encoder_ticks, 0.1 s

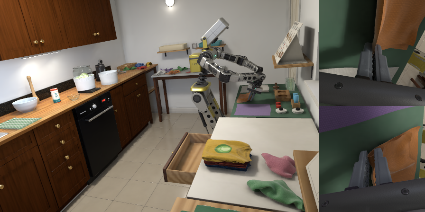R joints 60 41 -71 76 83 -101 121, 427 -258 829, -39 3 -92, -92 -4 39, 10. L joints 68 1 -86 61 87 -92 -29, 413 -30 829, -35 -1 -94, -94 -3 35, 2. Torso joints 427. Base. Camera 567 -2294 1501, -41 86 -31, 91 39 -14
2728,2512,1235,2908,2991,899,3427,10,2822,2064,1071,2740,3037,1000,1719,2,427,0,0,2048

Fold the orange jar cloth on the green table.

2740,2479,1228,2844,2987,885,3400,5,2823,2042,1075,2677,3043,993,1678,0,427,0,0,2048
